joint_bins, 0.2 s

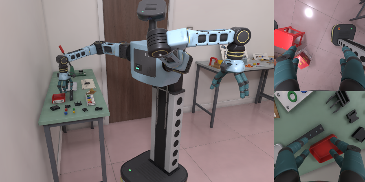R joints 93 88 -104 90 90 -79 -34, 405 -529 79, -1 0 -100, 81 59 -1, 56, tips 19 -36 131, 19 36 131, -19 36 131, -19 -36 131. L joints 114 8 61 129 -124 -92 -54, 77 495 296, 0 0 -100, 0 -100 0, 112, tips 19 66 131, 19 -66 131, -19 -66 131, -19 66 131. Torso joints 656. Base. Camera 879 855 590, -60 -72 -36, -77 64 0

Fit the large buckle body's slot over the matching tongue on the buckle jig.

125 98 128 111 133 130 66 128 128 128 128 128 128 128 128 128 128 128 128 128 128 128 129 129 129 129 128 255 128 128 128 128 128 128 128 128 128 128 128 128 130 128 128 128
